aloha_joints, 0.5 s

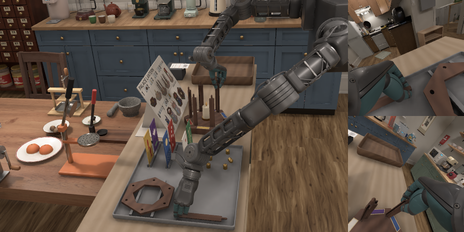R joints 91 24 -114 86 -80 103 10, 471 -172 185, -1 1 -100, -63 -77 0, 4, tips 15 38 125, 24 57 125, 6 57 126, -10 43 56. L joints 73 46 -122 57 -129 49 -44, 609 546 20, 25 -2 -97, -11 -99 0, 1, tips 15 -34 124, 16 -57 126, 7 -44 68, -10 -42 60. Torso joints 513. Base. Camera 435 1578 988, 13 -87 -48, -99 -11 -7
[1.273, 0.795, -2.123, 1.002, -2.244, 0.863, -0.775, 0.02, 0.015, -0.034, 0.124, 0.016, -0.057, 0.126, 0.007, -0.044, 0.068, -0.010, -0.042, 0.060, 1.583, 0.420, -1.984, 1.509, -1.401, 1.794, 0.177, 0.04, 0.015, 0.038, 0.125, 0.024, 0.057, 0.125, 0.006, 0.057, 0.126, -0.010, 0.043, 0.056, 0.513, 0.000, 0.000, 0.000]

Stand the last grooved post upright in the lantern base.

[1.531, 0.930, -2.160, 1.247, -2.078, 1.186, -1.068, 0.00, 0.016, -0.038, 0.123, 0.017, -0.052, 0.125, 0.007, -0.043, 0.068, -0.010, -0.042, 0.060, 1.559, 0.411, -1.994, 1.491, -1.417, 1.774, 0.171, 0.00, 0.015, 0.041, 0.124, 0.024, 0.055, 0.124, 0.006, 0.055, 0.125, -0.010, 0.043, 0.056, 0.513, 0.000, 0.000, 0.000]
